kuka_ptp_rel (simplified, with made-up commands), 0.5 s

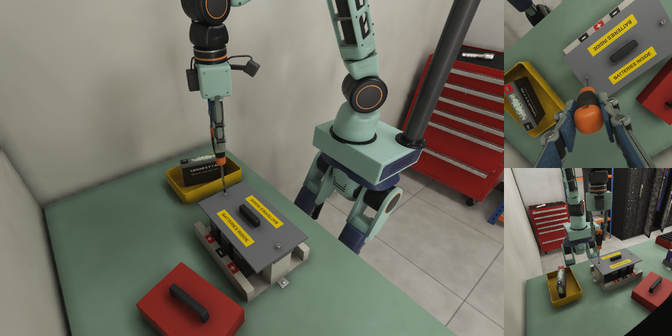R joints 34 20 39 93 -13 72 25, 503 -29 292, -1 0 -100, 31 95 0, 31. Torso joints 402. Base. Camera 747 485 636, -44 -66 -61, -83 55 0

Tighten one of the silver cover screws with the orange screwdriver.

PTP_REL {A1 9.21, A2 2.87, A3 13.48, A4 0.81, A5 -5.41, A6 1.20, A7 -59.32}
GRIP(0.0)
